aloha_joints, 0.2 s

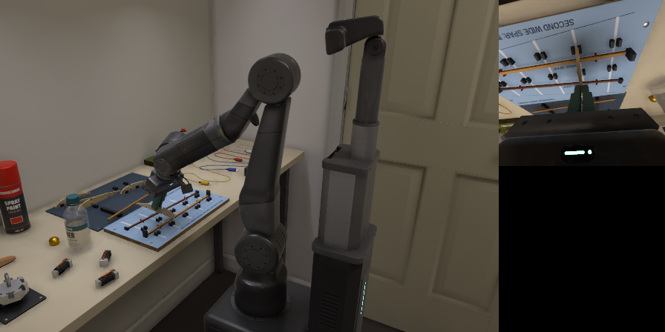R joints -11 4 117 -12 36 26, 429 -19 61, 42 -4 -91, 10 99 0, 3. Torso joints 327. Base. Camera -333 798 617, 44 -82 -37, -88 -48 1
[-0.197, 0.063, 2.046, -0.214, 0.621, 0.452, 0.03, 0.327, 0.000, 0.000, 0.000]

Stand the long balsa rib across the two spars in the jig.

[-0.191, 0.051, 2.091, -0.171, 0.577, 0.350, 0.00, 0.327, 0.000, 0.000, 0.000]
